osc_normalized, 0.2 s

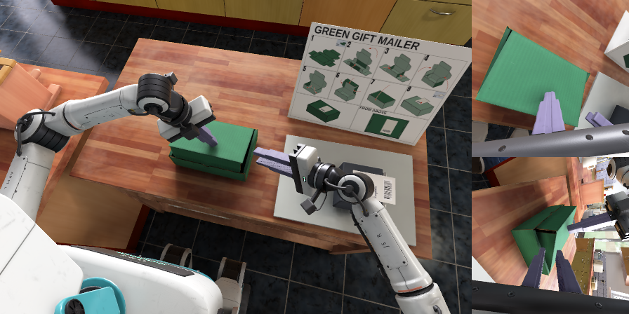R 460 -170 967, 31 83 -47, 38 34 86, 24. L 476 -27 974, 13 -28 -95, 52 -80 31, 0. Base. Camera 190 -198 1614, 36 13 -92, 23 -97 -5

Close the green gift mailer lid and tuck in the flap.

[-0.097, -0.005, -0.013, 0.037, 0.161, -0.104, 0.69, -0.030, 0.002, -0.108, 0.000, 0.000, 0.000, 1.00, 0.000, 0.000, 0.000]
